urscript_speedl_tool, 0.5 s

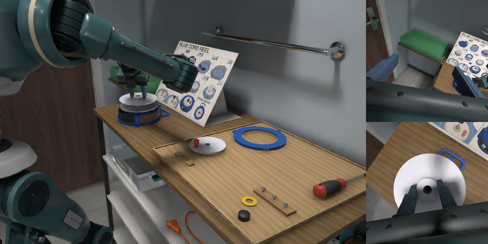R -178 358 1174, 8 87 49, 99 1 -17, 40. L -593 41 1247, 58 38 72, 78 1 -63, 110. Base. Camera 459, 0 38 93, 100 0 0

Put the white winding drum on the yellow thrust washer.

speedl(in_tool([-0.043, -0.001, 0.075, 0.00, 0.00, 0.00]), a=5) # right
rq_move(252) # right
speedl(in_tool([0.000, 0.000, 0.000, 0.00, 0.00, 0.00]), a=5) # left
rq_move(0) # left
set_base([0.000, 0.000, 0.000])
